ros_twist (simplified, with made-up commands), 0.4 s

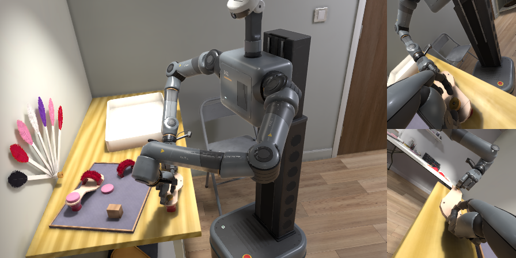R 420 -59 -9, 18 31 -93, 48 80 36, 0, tips 35 77 94, 30 110 120, 6 40 65, -13 38 59. L 511 140 56, -1 2 -100, 62 79 1, 20, tips 17 -21 108, 26 -69 109, 6 -44 66, -13 -42 59. Base. Camera 746 965 815, -35 -80 -50, -90 44 -8

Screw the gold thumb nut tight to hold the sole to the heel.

right_twist: {linear: {x: 0.000, y: 0.001, z: -0.002}, angular: {x: 0.00, y: 0.00, z: 0.00}}
right_gripper: {position: 0.000}
right_thumb: {thumb_x: 0.000, thumb_y: 0.000, thumb_z: 0.000}
right_index: {index_x: 0.000, index_y: 0.000, index_z: 0.000}
right_middle: {middle_x: 0.000, middle_y: 0.000, middle_z: 0.000}
right_ring: {ring_x: 0.000, ring_y: 0.000, ring_z: 0.000}
left_twist: {linear: {x: 0.012, y: 0.007, z: -0.002}, angular: {x: 0.02, y: -0.01, z: 1.93}}
left_gripper: {position: 0.023}
left_thumb: {thumb_x: 0.000, thumb_y: -0.006, thumb_z: 0.000}
left_index: {index_x: 0.000, index_y: 0.000, index_z: 0.000}
left_middle: {middle_x: 0.000, middle_y: -0.001, middle_z: 0.009}
left_ring: {ring_x: 0.000, ring_y: 0.003, ring_z: 0.011}
cmd_vel: {linear: {x: 0.000, y: 0.000}, angular: {z: 0.000}}
